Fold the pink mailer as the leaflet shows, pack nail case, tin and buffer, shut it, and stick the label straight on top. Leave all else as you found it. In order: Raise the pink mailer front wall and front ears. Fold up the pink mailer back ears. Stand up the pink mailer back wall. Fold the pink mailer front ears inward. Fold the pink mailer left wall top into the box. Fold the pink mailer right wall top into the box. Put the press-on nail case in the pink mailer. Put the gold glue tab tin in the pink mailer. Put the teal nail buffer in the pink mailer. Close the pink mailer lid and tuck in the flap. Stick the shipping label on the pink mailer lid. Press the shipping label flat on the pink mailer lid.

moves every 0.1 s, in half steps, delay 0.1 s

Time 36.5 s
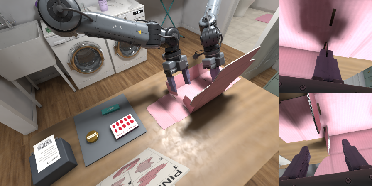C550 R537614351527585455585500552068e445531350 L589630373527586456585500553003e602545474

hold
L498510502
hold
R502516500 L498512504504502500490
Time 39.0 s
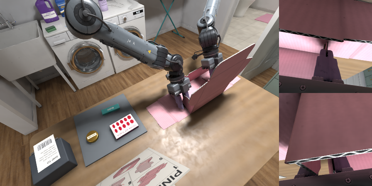C550 R543637341527585456585500553024e457536354 L589631374528585455585500552002e602545474

hold
R498502500
R498504502
R498510502
R498516502 L498518502506502504520
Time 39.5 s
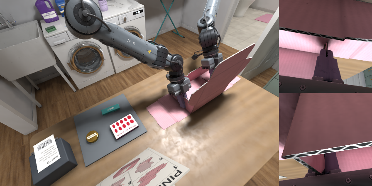C550 R543637341527585456585500552006e457536354 L589631374528585455585500552002e602545474

hold
R496516502
hold
hold
hold
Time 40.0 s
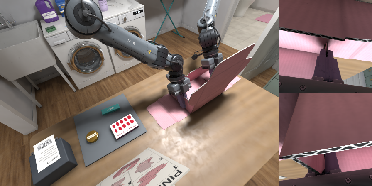C550 R543637341527585456585500552006e457536354 L589631374528585455585500552002e602545474

L496492504
L487460524
L478430543e535478537
L480428563
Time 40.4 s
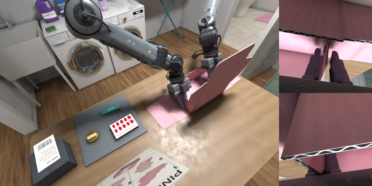C550 R543637341527585456585500552006e457536354 L587629375526586457586500552022e603545476

L485442579500498500478
L488468596
L490494598
L483528589498500498500
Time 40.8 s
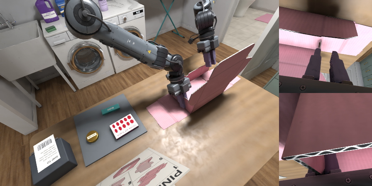C550 R543637341527585456585500552006e457536354 L584617392526586457585500552022e611538487

L475560571e485504515
L483584537e474518495
L498588506500498500500e471522485
L521556487496498504500
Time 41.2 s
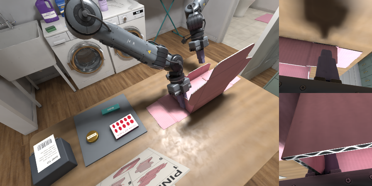C550 R543637341527586456585500552006e457536354 L580628406527586456585500552000e609538492

L539518473489500514500
L541500464481502533500
L530498457476502553500
L516496451484506559500
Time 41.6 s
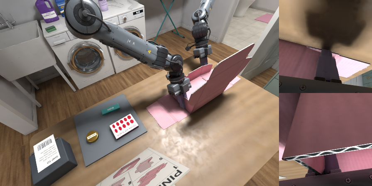C550 R543637341527586456585500552006e457536354 L586636400516584449584515552000e612536492

L502494442492510556500e539486461
L488496444502512544500
L478496451513514533500
L468496459521516517500
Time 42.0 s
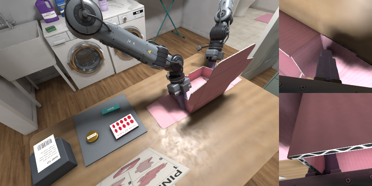C550 R543637341527586456585500552006e457536354 L587635389480580444574550545000e619533485

L463498469530516503500
L453500478537512487500
L448500488543510474500
L444500504545508464500
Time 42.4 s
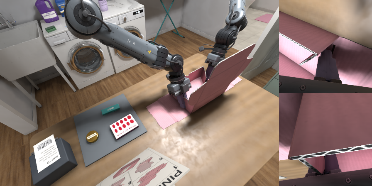C550 R543637341527586456585500552006e457536354 L579635382473589465576542548000e619536470

L447498514542504456500
L463498513525502467500
L486498503511502486500
L498500506
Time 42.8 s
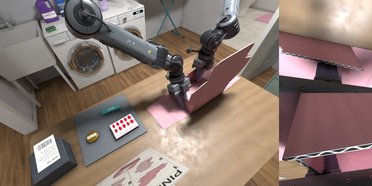C550 R543637341528586456585500553006e457536354 L569635383497600491584507553000e608542454

hold
hold
hold
hold
hold
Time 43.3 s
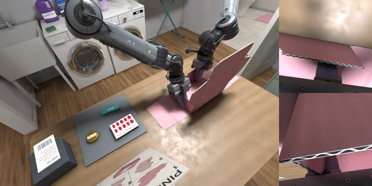C550 R543637341528585456585500553006e457536354 L569635383498600493585505553000e607542453

hold
L502498502498500502500
L518480495483500517500e543480534
L538456489471498535500e572462565
L546428494e562462548
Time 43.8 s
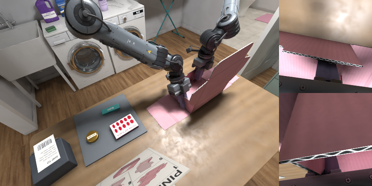C550 R543637341528585456585500553006e457536354 L570633383493599488584513552000e611540456

L538412501502500502500e540472508
L556430510512502490500
L585466523515502487500
L599496532515500487500
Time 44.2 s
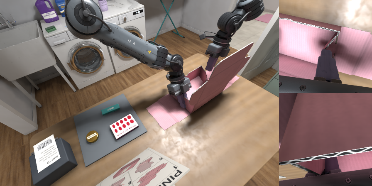C550 R543637341528585455585500553006e457536354 L581617383486598484583520552000e622533461

L601514536514500489500
L597524540514502489500
L592532542514502489500
L590538541510500490500
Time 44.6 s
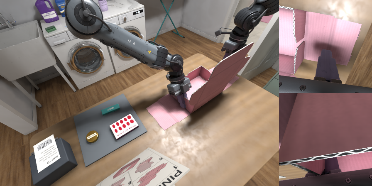C550 R544637341528585455585500553006e457536354 L603619390495600495585507553000e628528462

L589544539
L565564532502500498500
L539582522e490510492
L514566509
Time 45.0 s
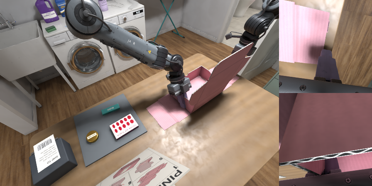C550 R544637341528585455585500553006e457536354 L622630399500600500585500553000e629526465

L506534502
L498516500
L498510502
L498506504
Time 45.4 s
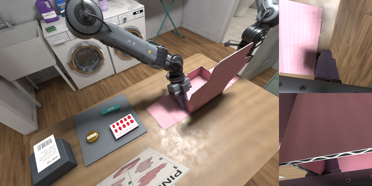C550 R544637341528585455585500553006e457536354 L624640399500600500585500553000e627529462

hold
hold
R496516502 L490504506500498500500
R498516500 L480502507500496500500
